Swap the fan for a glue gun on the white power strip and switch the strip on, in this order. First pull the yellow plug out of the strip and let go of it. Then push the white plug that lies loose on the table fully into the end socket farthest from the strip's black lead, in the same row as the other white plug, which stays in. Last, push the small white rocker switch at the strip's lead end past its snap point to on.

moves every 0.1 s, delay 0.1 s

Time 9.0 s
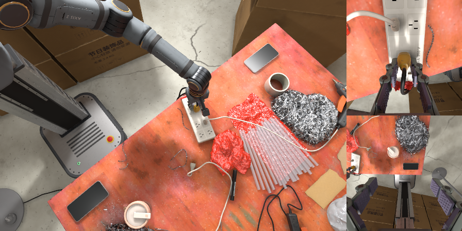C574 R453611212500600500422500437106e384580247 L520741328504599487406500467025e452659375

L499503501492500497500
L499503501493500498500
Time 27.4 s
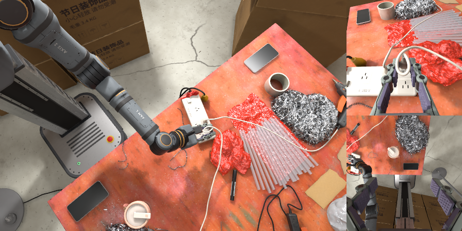C574 R453611212500600500422500437106e384579247 L532732299578554531534504406021e431677337

hold
hold
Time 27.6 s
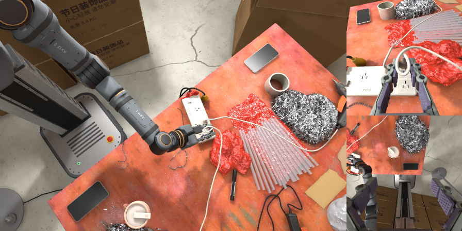C574 R453611212500600500422500437106e384579247 L532732299578554531534504406021e431677337

hold
L500499499
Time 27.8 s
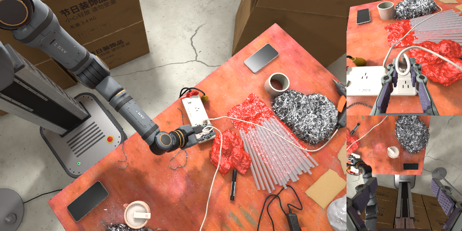C574 R453611211500600500422500437106e384579247 L532732299578554531534504406021e431677337

hold
hold
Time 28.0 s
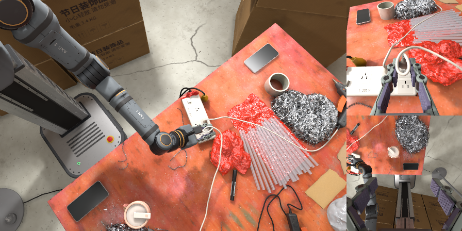C574 R453611212500600500422500437106e384579247 L532732299578554531534504406021e432677337

hold
hold
